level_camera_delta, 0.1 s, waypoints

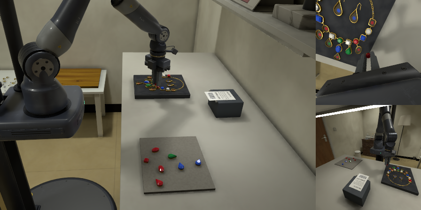R 17 527 1079, 0 100 0, 73 0 -69, 14. Base. Camera 1428, 2 51 86, 100 -4 0

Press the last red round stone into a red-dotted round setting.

R500500560501497500486 B500500500
